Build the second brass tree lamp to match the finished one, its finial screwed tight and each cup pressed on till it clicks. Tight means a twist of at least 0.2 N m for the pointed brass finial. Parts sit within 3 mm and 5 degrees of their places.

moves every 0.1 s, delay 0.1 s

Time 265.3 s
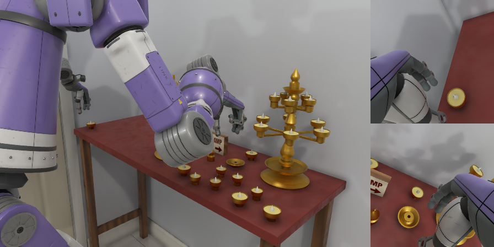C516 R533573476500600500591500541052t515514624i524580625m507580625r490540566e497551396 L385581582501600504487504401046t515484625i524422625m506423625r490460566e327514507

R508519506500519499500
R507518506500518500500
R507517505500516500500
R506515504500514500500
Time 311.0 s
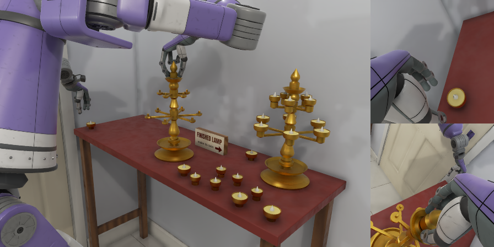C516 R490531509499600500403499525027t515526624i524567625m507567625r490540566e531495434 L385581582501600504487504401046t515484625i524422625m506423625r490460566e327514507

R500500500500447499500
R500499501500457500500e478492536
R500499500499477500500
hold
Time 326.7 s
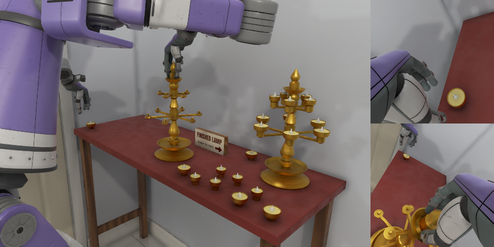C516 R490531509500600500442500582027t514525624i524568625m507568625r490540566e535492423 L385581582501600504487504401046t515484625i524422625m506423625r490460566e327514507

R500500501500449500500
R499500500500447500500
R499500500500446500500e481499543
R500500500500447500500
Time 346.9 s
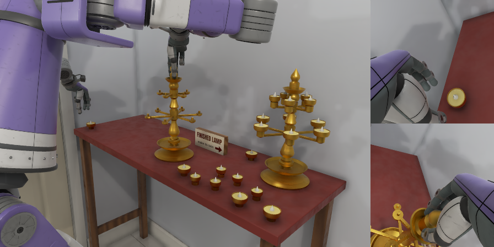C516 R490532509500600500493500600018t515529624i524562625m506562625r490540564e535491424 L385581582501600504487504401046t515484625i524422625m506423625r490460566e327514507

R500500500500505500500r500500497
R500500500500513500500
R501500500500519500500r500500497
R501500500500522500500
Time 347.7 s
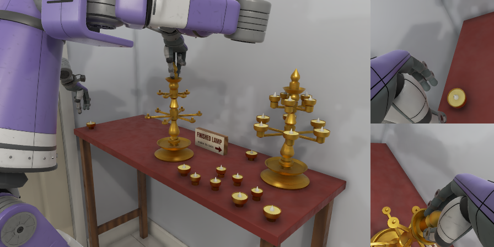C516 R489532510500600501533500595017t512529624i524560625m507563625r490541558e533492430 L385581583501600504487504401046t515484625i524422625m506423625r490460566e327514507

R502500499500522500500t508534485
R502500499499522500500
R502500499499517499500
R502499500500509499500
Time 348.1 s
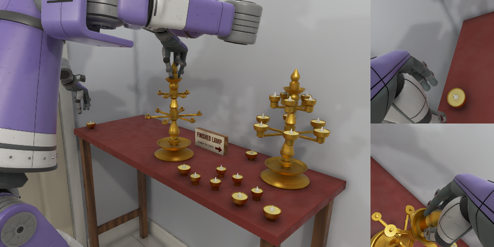C516 R489532509499600501561500580016t511530623i524560625m504562625r490542556e530493438 L385581583501600504487504401046t515484625i524422625m506423625r490460566e327514507

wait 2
Rt508525491i497489496m501486494r500501500
R502500499t503509498i499496499m501495498
Rt500499500i500501500m500501500r500499500
Rt500499500i500501500r500499500
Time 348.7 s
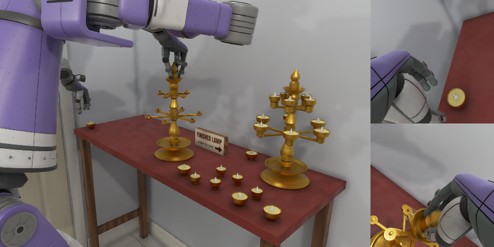C516 R489532510500600501567499575016t510530624i524560625m505562625r490543556e529493440 L385581583501600504487504401046t515484625i524422625m506423625r490460566e327514507

Rt500499500i500501500m499502500
Rt500499500i500501500m499503500
Rt501496500i499505500m500505500r500500502
Rt503496500i499506500m501504500r500499505
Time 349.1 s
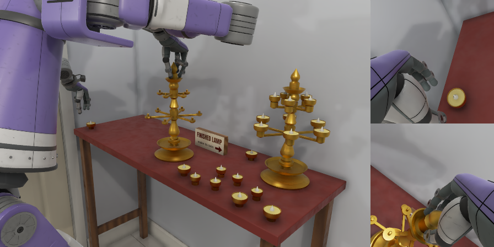C516 R490532509500600501567499574022t510527624i525563625m504565625r490542556e529493440 L385581583501600504487504401046t515484625i524422625m506423625r490460566e327514507

Rt504498500i499506500m502502500r500499505
Ri500503500m502501500r500499506
R499500500500496500500r500499506
R500500500499478500500i500499500e510495481
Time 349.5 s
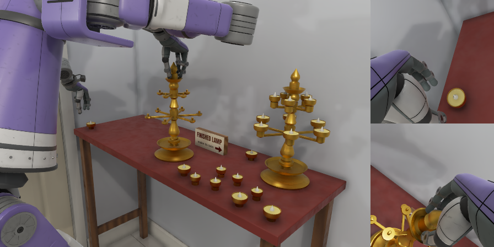C516 R490532509500600501567499574030t514524624i524569625m506568625r490541561e529493440 L385581582501600504487504401046t515484625i524422625m506423625r490460566e327514507

R500500500499458501500
R501500499500448501500
R501499500501449501500
R501498501502467501500e505496480
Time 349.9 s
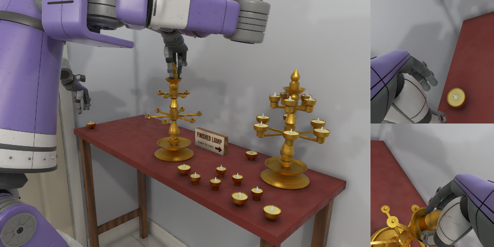C516 R490532509500600499522501598029t514524624i524569625m506569625r490540566e534492429 L385581582501600504487504401046t515484625i524422625m506423625r490460566e327514507

hold
hold
R500501500500500500500
Rt501501500i500498500m500498500
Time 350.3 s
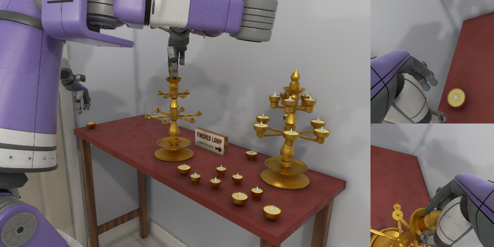C516 R490532509500600500493500600029t514524624i524568625m506569625r490540566e535491423 L385581583501600504487504401046t515484625i524422625m506423625r490460566e327514507

Rt501504500i500496500m500495500
Ri500495500
Ri500495500m500495500
Rt500498500i500495500m500495500
Ri500501500m500495500
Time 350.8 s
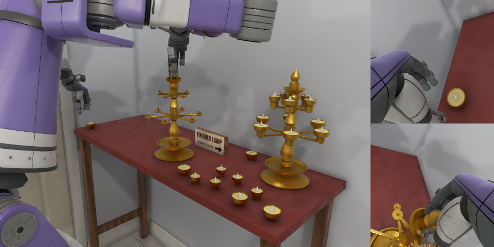C516 R490532509500600501493499600022t515527624i524564626m506563625r490540566e535491423 L385581582501600504487504401046t515484625i524422625m506423625r490460566e327514507

Rt501512497i499494498m500495498r500500499
Rt502526492i498488495m499490494r500500497
Rt503530489i497485495m499487493
Rt502523493i498488496m499490495r500500497
R500499501500502500500t502523492i498487496m500489495r500500497
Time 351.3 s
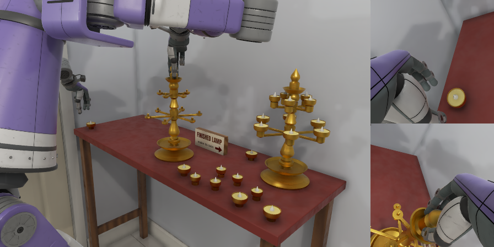C516 R490532509500600500493500600017t515530623i524563625m505561624r490540563e535491423 L385581582501600504487504401046t515484625i524422625m506423625r490460566e327514507

R500499501500509500500i498486496
R500500500500516500500t503524491i497486495r500500497
R500500500500520500500t504527490i497485495m500488495r500501497
R500500500500522500500m500487494
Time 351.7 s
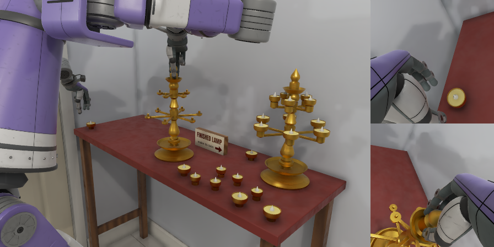C516 R490532509500600501509500600017t513530624i524562625m506561624r490540560e535491425 L385581582501600504487504401046t515484625i524422625m506423625r490460566e327514507

R500500500500522500500r500501498
R500500500500522500500t508526490i497487495m499488495r500501498
R499500500500522500500t510528489i496487495m499487494e494498519
R499500500499521500500t512531487i496485494m499486493r500501499
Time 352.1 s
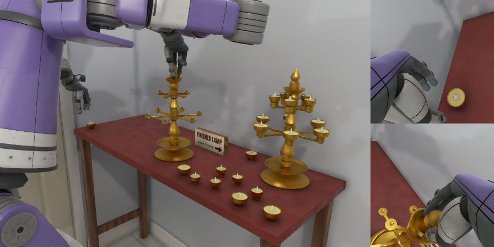C516 R490532509499600501541499591016t509530623i525560625m506561625r490542557e533492431 L385581583501600504487504401046t515484625i524422625m506423625r490460566e327514507

R500500500499521499500t513533485i496484493m499484492r499501499
R499500500500520499500
R499500500500513500500t514533485
hold
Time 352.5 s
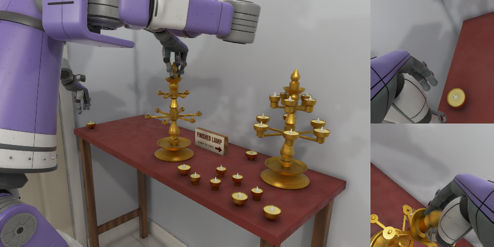C516 R490532509500600501565499576015t508531623i523561625m506561625r489543556e530492439 L385581583501600504487504401046t515484625i524422625m506423625r490460566e327514507

Rt516533485
hold
Rt513525491i498487495m500488494
Rt505509498i499496499m500496499
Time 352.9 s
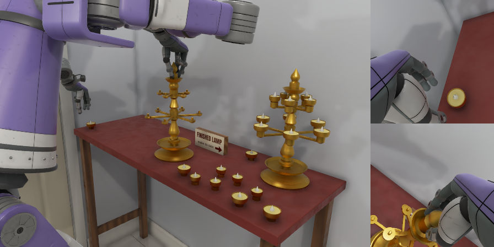C516 R490532509500600501566499575015t508531623i523561625m506561625r489543556e529492440 L385581583501600504487504401046t515484625i524422625m506423625r490460566e327514507

Rt500499500i500501500m500501500
Rt500499500i500501500
R500500500t500498500i500502500m500501500
Rt501498500i500502500m500502500
Rt502495500i500505500m500505500r500499502
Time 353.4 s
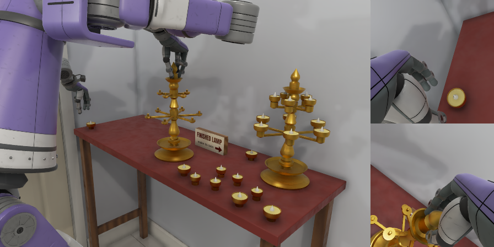C516 R490532509500600501566500575021t507528623i524563625m506564625r489543556e529492440 L385581582501600504487504401046t515484625i524422625m506423625r490460566e327514507

Rt505496501i500505500m500505500r500499505
Rt505498501r500499506
Rt505500501r501499505
R500500500500497500500r501499505
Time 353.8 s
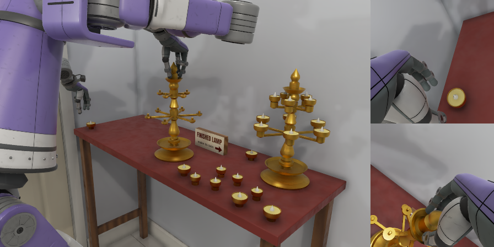C516 R490532509500600501566500575030t512524624i524568625m506569625r489541561e529492440 L385581582501600504487504401046t515484625i524422625m506423625r490460566e327514507

R500500500500478500500r501499504
R500500500500458500500e515496464
R501500499500449500500t501500500r500500502
R501500500500450500500
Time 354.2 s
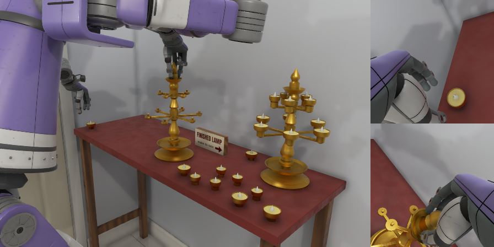C516 R489532509500600500531500595029t514524624i523569625m506569625r490540565e533492433 L385581582501600504487504401046t515484625i524422625m506423625r490460566e327514507

R501499501501468501500
R501499501501488501500
hold
R500500500
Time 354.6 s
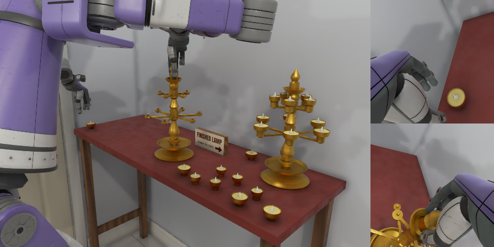C516 R490532510500600500493500600029t515524624i523569625m506569625r490540566e535491424 L385581582501600504487504401046t515484625i524422625m506423625r490460566e327514507

Rt500503500i500498500m500497500
Rt500505500i500496500m500495500
Ri500496500
Rt500499500i500496500m500495500
Rt500499500i500496500m500495500
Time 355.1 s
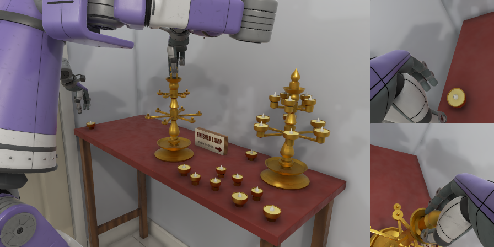C516 R490532510500600500493500600023t515526625i524564625m506563626r490540566e535491424 L385581582501600504487504401046t515484625i524422625m506423625r490460566e327514507

Ri500496500m500498500
Ri500495500m500501500
Rt501509498i500498499m500496498r500500499
R500500499500501500500t502522494i499492497m500490496r500500497
R500500500500508500500t502524492i498491496m500489495
R500500500500517500500t502524492i498489496m499488495r500500497
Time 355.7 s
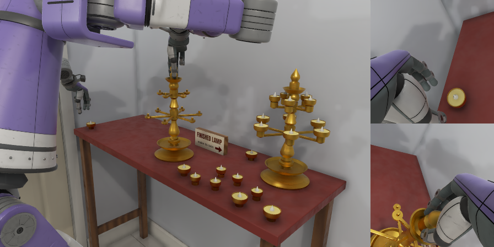C516 R490532510500600500494500600019t515528624i524562625m506562625r490541565e535491424 L385581582501600504487504401046t515484625i524422625m506423625r490460566e327514507

R500500500500521500500t502524491i498489496m499487494r500500497e497498510
R501500500500522500500t504524491
R501500500500521500500t506524492r500500497
R501499501500521500500t508525491i497488496m499486494r500500497
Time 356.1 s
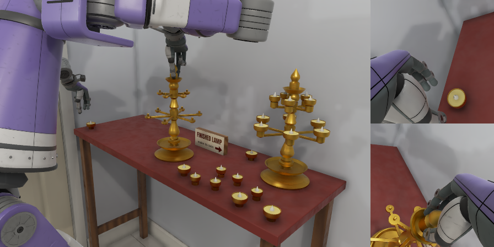C516 R489532509499600500522500598017t512530624i525561625m506562625r490541561e534491428 L385581583501600504487505401046t515484625i524422625m506423625r490460566e327514507

R501499501500521499500t510528489i497487495m499484493
R501499500500522499500t512532487i496486495m499483492r500501497
R501500500500523500500t513533486i496485494m500483492e492498520
R502500500499521500500t514533486m500482491
